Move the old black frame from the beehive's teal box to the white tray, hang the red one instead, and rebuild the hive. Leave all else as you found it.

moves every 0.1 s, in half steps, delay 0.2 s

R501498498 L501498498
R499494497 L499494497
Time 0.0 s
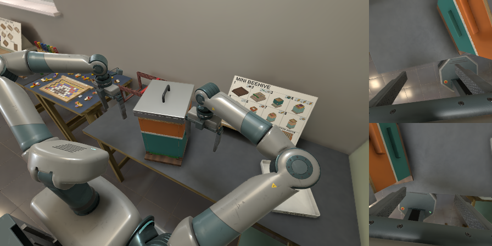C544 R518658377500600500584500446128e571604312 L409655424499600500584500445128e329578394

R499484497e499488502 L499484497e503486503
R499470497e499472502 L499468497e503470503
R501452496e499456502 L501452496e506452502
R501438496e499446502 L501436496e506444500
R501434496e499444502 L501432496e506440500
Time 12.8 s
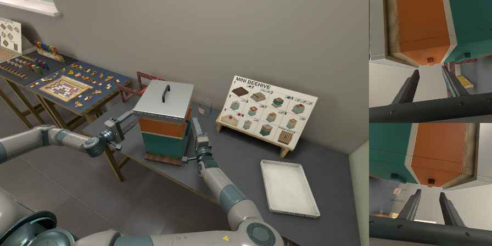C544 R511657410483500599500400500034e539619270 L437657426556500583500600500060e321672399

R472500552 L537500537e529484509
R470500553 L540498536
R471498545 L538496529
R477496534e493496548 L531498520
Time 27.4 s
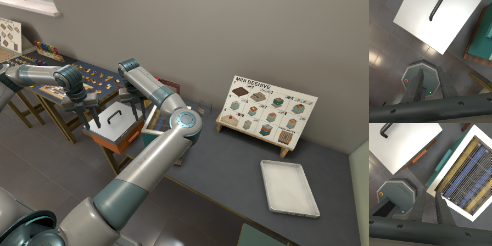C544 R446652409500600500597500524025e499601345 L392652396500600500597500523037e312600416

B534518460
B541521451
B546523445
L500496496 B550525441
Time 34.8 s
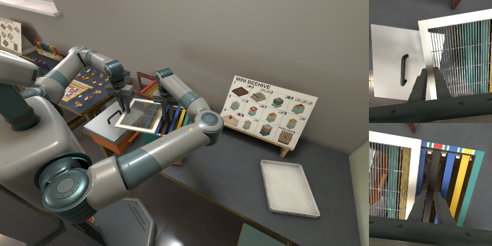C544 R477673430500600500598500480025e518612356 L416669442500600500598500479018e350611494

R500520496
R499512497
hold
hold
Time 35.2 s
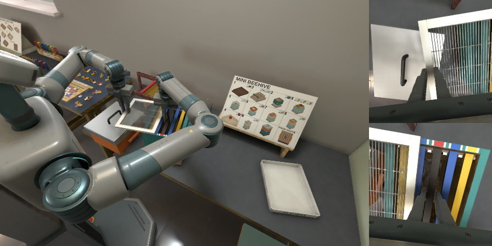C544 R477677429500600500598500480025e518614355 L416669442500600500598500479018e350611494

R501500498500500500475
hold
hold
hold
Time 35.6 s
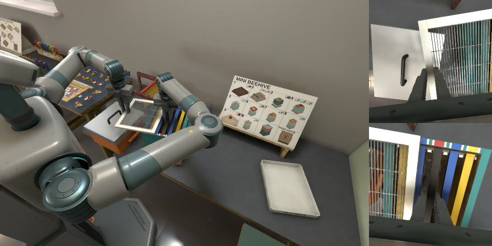C544 R477677430500600500598500480018e518615355 L415669442500600500598500479018e350611494

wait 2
R500488496
R500476496
R500454496
R499432497
R499406497
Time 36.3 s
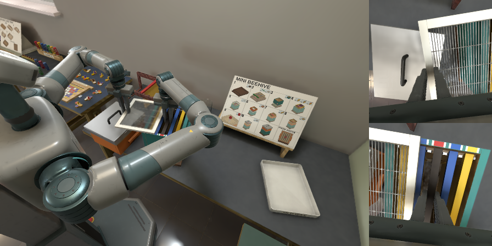C544 R477675429500600500598500480018e518613355 L416669443500600500598500479018e350611494

R499382497
R499362497e490418503
R500354496e485392501
R500350496e481378495
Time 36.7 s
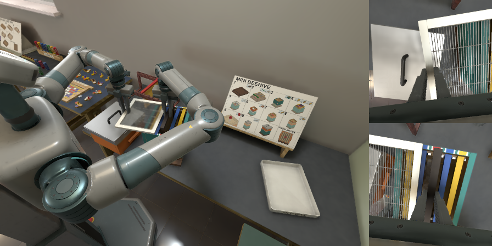C544 R477659430500600500598500480018e517604356 L416669442500600500598500479018e350611494

R500356496e477382494
R508374490501500498500e478388483
R523398483501500496500e485408477
R559430468499500491500
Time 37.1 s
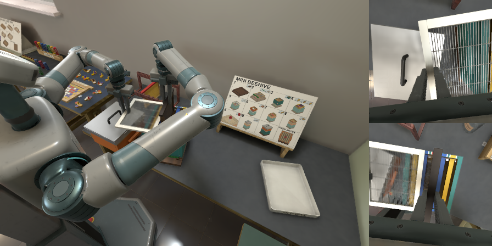C544 R477637429500600500598500480018e514586355 L415669442500600500598500479018e350611494

R590460452499500485500e517452442 L501498496
R619482440498500482500e525458426
R632494432497498480500e532472420
R637498429498498478500e533484423 L500496496501500498500
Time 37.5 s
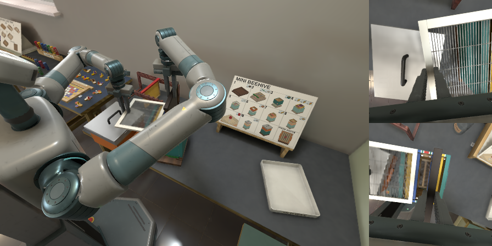C544 R488629424507600499598493480018e516576347 L416669443500600500598500479018e350611494

R638502428496498477500e534498425 L499496497
R640508428496498477500e534506427
R640514428496498477500e532512426
R637520429496500477500e531518428
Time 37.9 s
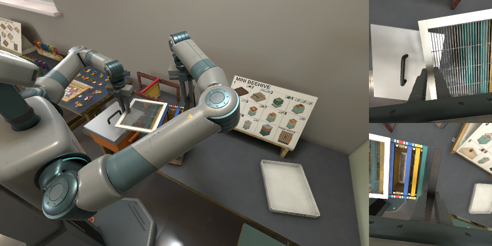C544 R510629414518598498597482481018e521574334 L416669442500600500598500479018e350611494

R637526429496500475500e530522430
R635532431496500475500e529526434
R633540430496498477500e526530435
R630548431496498477500e526536437
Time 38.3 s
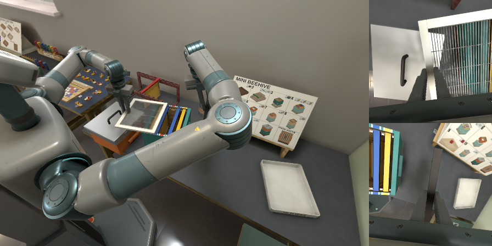C544 R531633403530595496594470482018e526577322 L416669442500600500598500479018e350611494

R628556432496498477500e524540441
R624562435496498477500e522542446
R622566436496498477500e520542448
R619570438496498477500
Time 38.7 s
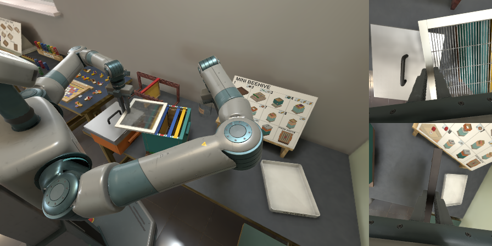C544 R552642393541591494590458484018e530582312 L416669442500600500598500479018e350611494

R617572437496500477500 L499498497
R617572437496500477500
R617572437496500477500
R617572439496498475500
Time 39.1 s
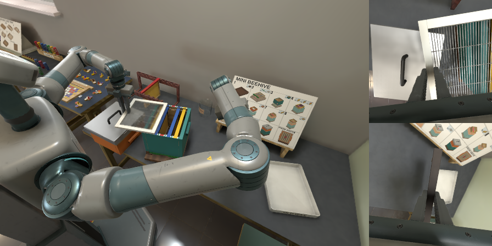C544 R571653384552585492584448485018e533589304 L416669442500600500598500479018e350612494

R617572439496498475500
R617572439496498477500
R616572441496498477500
R617572439496498477500
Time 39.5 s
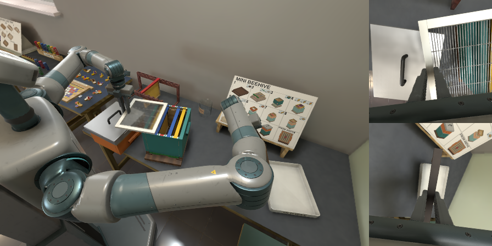C544 R589665375562578491577438488018e535598297 L416669442500600500598500479018e350612494

R616572441496498475500
R616570441496498475500
R614570440496500477500e501554496
R606564445497500480500e502550505
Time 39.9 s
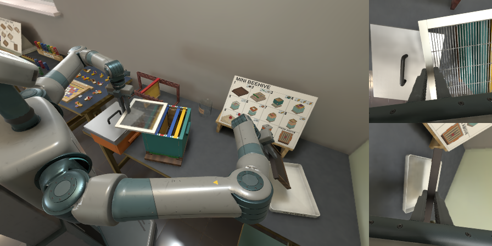C544 R608677366571570490569429490018e536606294 L416669442500600500598500479018e350612494

R593556451496500482500e500542513
R572542463497498484500
R548528475
R526516486
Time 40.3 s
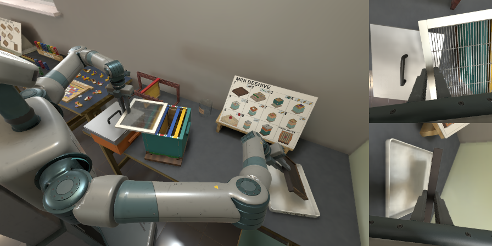C544 R624686358577562489562422492018e536613294 L416669442500600500598500479018e350611494

R510504495501500496500
hold
hold
R498496499
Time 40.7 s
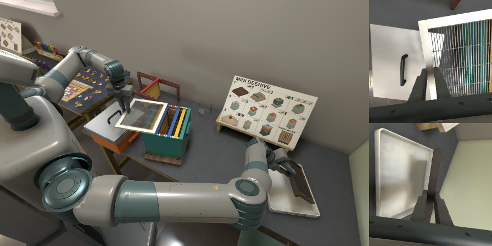C544 R627689356579561489560420492018e536615294 L416669442500600500598500479018e350611494

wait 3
R496496500
hold
R495496502
hold
hold
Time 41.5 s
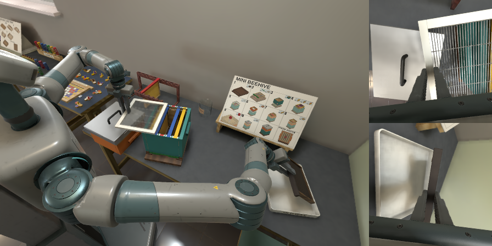C544 R627689356579560489560420492018e536615294 L416669442500600500598500479018e350611494

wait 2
R501506498 L508498496
R505520498 L519498494
R512542496 L543498488
R518556496499500497509 L566496484
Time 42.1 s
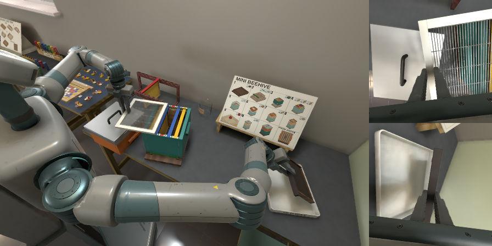C544 R627689357579561489560420492018e536616295 L416669442500600500598500479018e351611494

R517560496 L585496478
R510556497 L599496475
R496552499 L606498473
R487550501 L606498473
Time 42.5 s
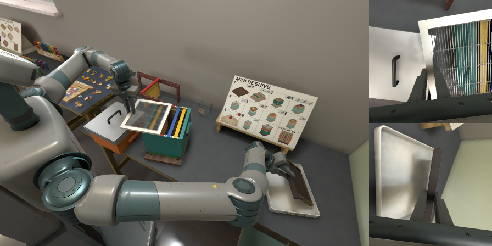C544 R630698356579560489560420492019e535622298 L427669440499600500598501479018e365611493

R478552501e497528520 L602498474
R478554502 L594500477
R478558502 L575502483
R480554503 L554502488
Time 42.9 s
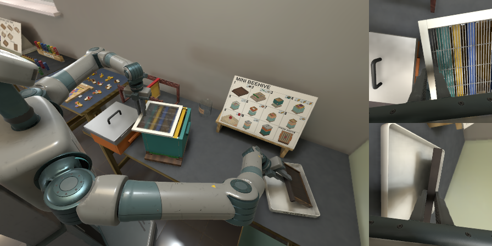C544 R629706356580559489558419492021e535626300 L443669436499600500598501479018e381612489

R482548502 L529502492
R485538501
R487526500
hold
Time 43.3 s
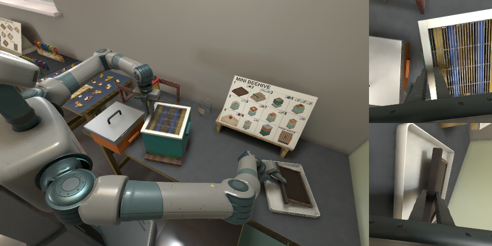C544 R626715357580559489558419492022e534631302 L452670434500600500598500479018e387612487

hold
hold
hold
hold
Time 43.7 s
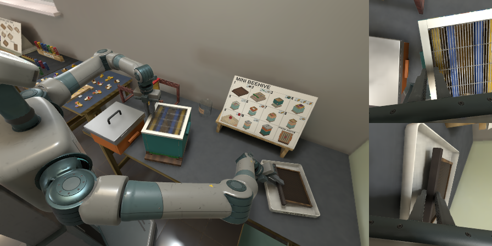C544 R625717357580559489558419492022e534632302 L452670434500600500598500479018e387612487

hold
L497496501
L495498502
hold
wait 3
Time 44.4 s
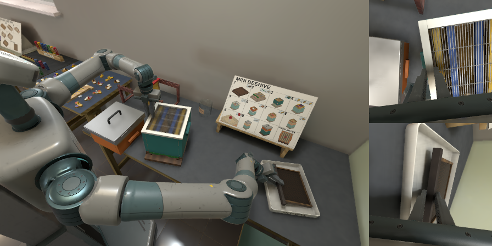C544 R625718357580559489559419492022e534632302 L452670435500600500598500479018e387613487

R496498499501500503510 L498498499500500500517
R496498499501500503504
hold
R498496499
hold
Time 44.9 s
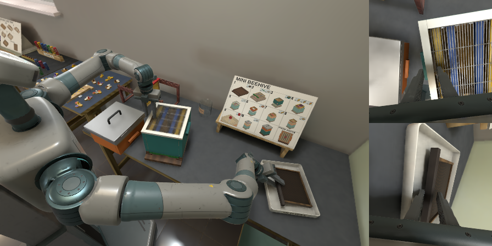C544 R625718357579560489559420492027e534632302 L452670435500600500598500479035e387613487

hold
R496496500500500504500 L497488501
R493496502502500507500 L497476501500500500506
R489496502503500514500 L495454507
R485496501503500520500 L493440519
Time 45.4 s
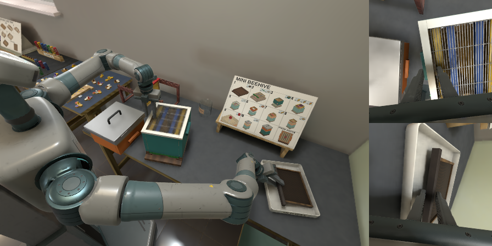C544 R625718357579561489560421492027e534631302 L452670435500600500598500479035e387612487

R483496500502500522500 L487440546500504500500
R483490500502500524500 L481450578500506500500
R482472502503500520500 L477464607500510500500e428486522
R479448505504500518503 L475474625500510500500e421494522
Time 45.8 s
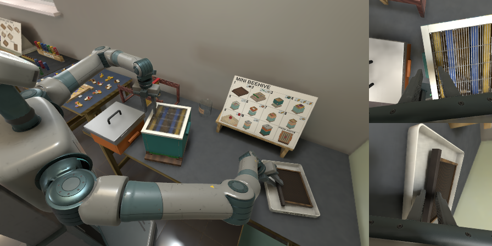C544 R623718357572569490568427491027e534629300 L451662438500600500598500478041e383607489

R471418508504500517503 L473480635500512500500e418496521
R459398513504500517500 L472484639500512500500
R435394525504502518500e506432485 L474488640501512498500
R413404540503502520500 L474492640503512499500
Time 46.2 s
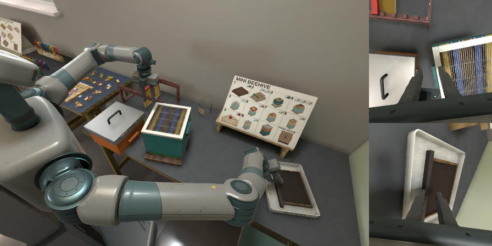C544 R620710358565576491575435489029e535622296 L448658457500600500596500472041e370606492

R394418556502502522500 L474496640503512499500
R382432565502502522503 L471502641502512501500
R376440569503502520500e500462528 L471504641502512501500e475510504
R374444570503502520506e500462534 L474508640502512501500e474506501
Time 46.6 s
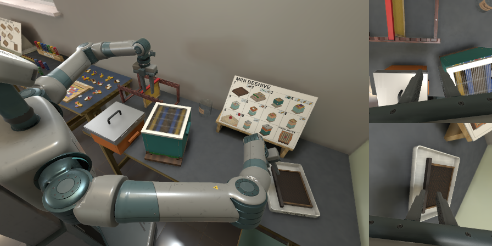C544 R608696364557582493581443487033e536613295 L444656479500600500594500466041e361607493

R372444570503502520500 L474508640503512499500
R372444570502502522500 L474510640503512499500
R371444571502502522500 L474510638503512499500
R372446570502502522500 L473510635503510499500
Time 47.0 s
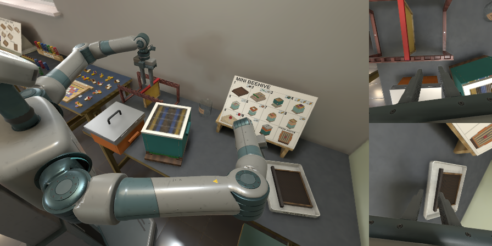C544 R589687375547588494587452486038e536607299 L440658501500600499592500460041e357608494

R371444571503502520500e494468557 L477510624503510499500
R372444570503502520500e492470561 L479508609502508501500
R372444570503502520500e490466562 L485506582502508501500
R374444568504502523500 L488504555
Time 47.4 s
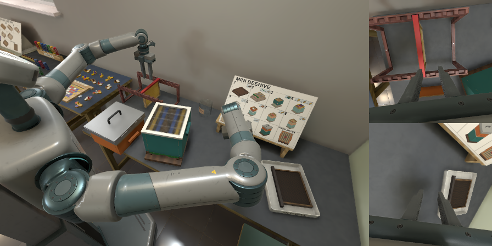C544 R569679386537593495591462484038e535602306 L436660522500600499589499455041e357608494

R374444568504502523500 L495500530
R374444568502502522500
R374442568503502520500
R374444570503502520500e478472575
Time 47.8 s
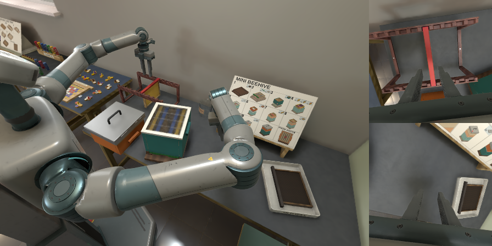C544 R549670397527596496595473483038e533597315 L434661531500600499588500452041e359608494

R372446570503502520500
R372446570503502520500
R372450570503502520500
R372454570505502521500
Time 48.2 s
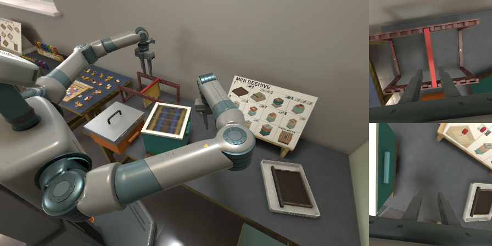C544 R530662408516599498597484481038e530593327 L434660532500600500588500452041e359608494

R380462564503502520500
R392468556504502518500e471492566
R418478542503502514500
R442484530503500510500
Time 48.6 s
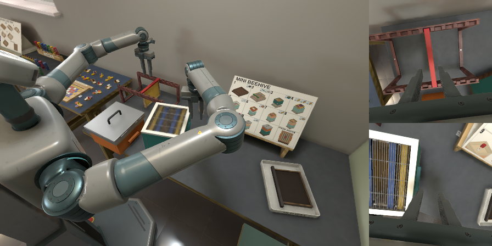C544 R511655419506600499598494480038e525591338 L434661532500600500588500452041e359608494

R467492515
hold
hold
hold
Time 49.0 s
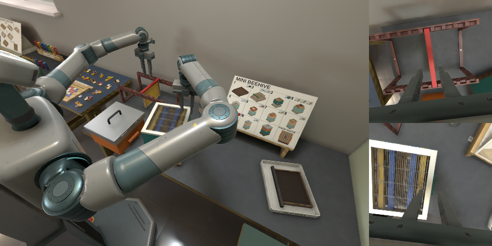C544 R501653424501600500598499480038e523590342 L434661532500600500588500452041e359608494

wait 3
R500498494 L500496494
hold
hold
R501498496
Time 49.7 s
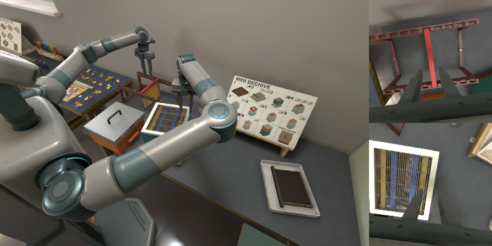C544 R501653425500600500598500480038e523590342 L434661531500600500588500452041e359608494

hold
L501498496
hold
R499500497
R500506496 L500508496
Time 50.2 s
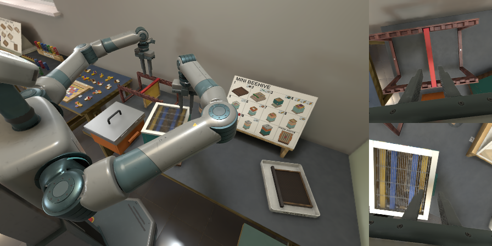C544 R501653424500600500598500480038e523590342 L434660531500600500588500452041e359608494

R500516496 L500520496
R500536494 L500546496
R499554491 L500570496
R499564491 L500588496e500540500
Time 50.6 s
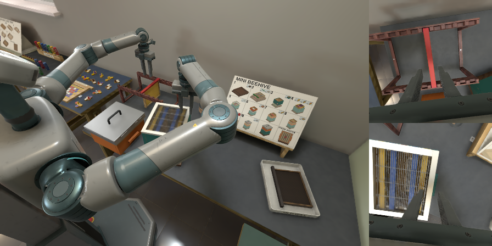C544 R501655424500600500598500480038e523592342 L434663531500600500588500452041e359609494

R501566492 L500592494e498536499
R500556494 L500582496e503534499
R500544494 L500568494
R500534496 L500550496
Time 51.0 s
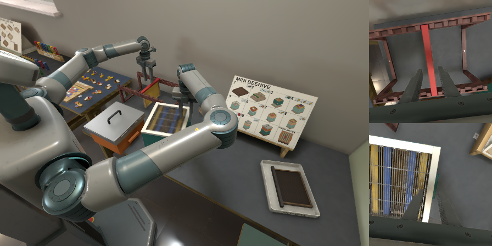C544 R501665424500600500598500480038e525597341 L434677531500600500588500452041e358615494

R500526496 L500540496
hold
L499512497
hold
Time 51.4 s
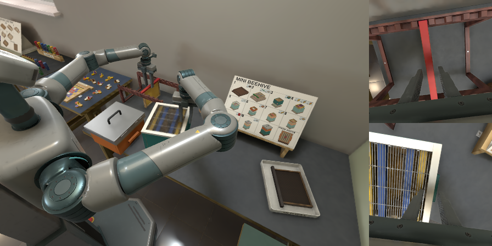C544 R501670423500600500598500480038e525600341 L434685531500600500588500452041e358619494

R500500496500500500461 L499498497501502498460
L500496496500502500460
L500496496500500500463
hold
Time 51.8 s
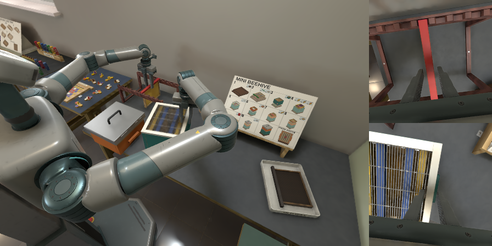C544 R501670423500600500598500480018e525600341 L434685531500600500588500452018e357619494

R499498497
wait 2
R508496496 L501486498
R520494492 L501474498
R545492489 L501450498
R566492484 L500428496
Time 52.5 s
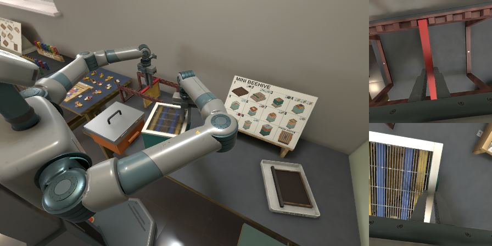C544 R502670423500600500598500480018e525600341 L434685531500600500588500452018e358619494

R587492479e512502474 L500400496
R598496477e512504473 L500378496
R607496476e511502470 L500360496
R609496477 L500352494e526430495
